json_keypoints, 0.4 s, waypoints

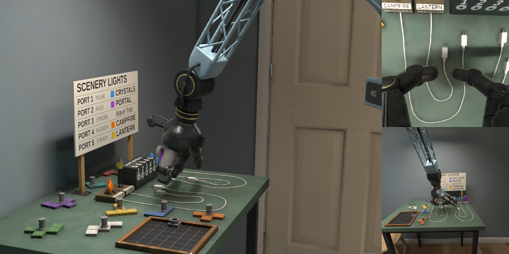R 739 -50 52, 20 -20 -96, -50 -86 7, 23, tips 0 -24 158, 30 124 157, 0 22 160, -30 125 157. Camera 852 1382 465, -11 -98 -18, -99 11 1
{"arm": {"points": [714.8, -26.2, 166.8, 749.9, -31.9, 50.3, 728.7, -68.6, 53.4], "thumb": [0.0, -24.3, 158.0], "index": [30.3, 124.5, 157.0], "middle": [0.0, 21.5, 159.8], "ring": [-30.3, 124.5, 157.0]}}

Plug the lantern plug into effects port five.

{"arm": {"points": [732.8, -45.6, 127.4, 769.0, -50.1, 11.1, 747.8, -87.3, 13.8], "thumb": [0.0, -24.2, 158.1], "index": [30.3, 125.5, 156.8], "middle": [0.0, 22.5, 160.0], "ring": [-30.3, 125.6, 156.8]}}
